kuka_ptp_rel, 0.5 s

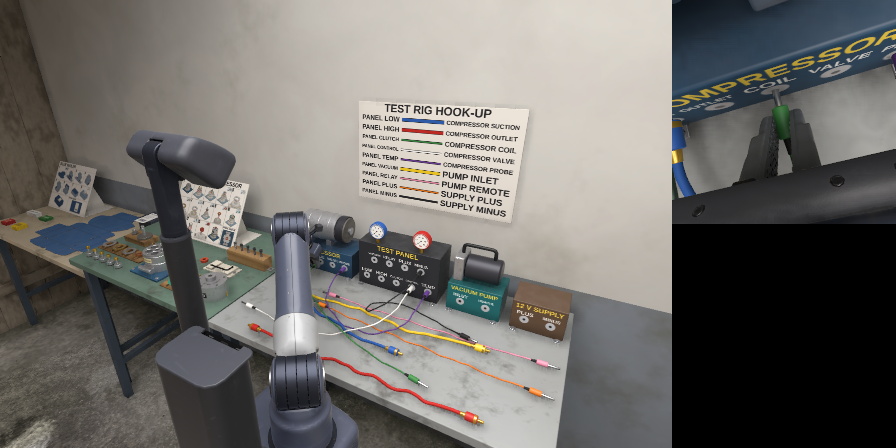R joints -37 55 53 -24 49 49, 644 354 868, 50 -1 -87, -1 -100 0, 13. Torso joints 410. Base. Camera -466 -441 1643, 77 49 -41, 52 -85 -3

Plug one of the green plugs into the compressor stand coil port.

PTP_REL {A1 0.71, A2 1.62, A3 -3.11, A4 0.83, A5 1.12, A6 -1.60}
GRIP(0.4)
SET_base({forward -0.4, left -0.1, turn_left 0.02})
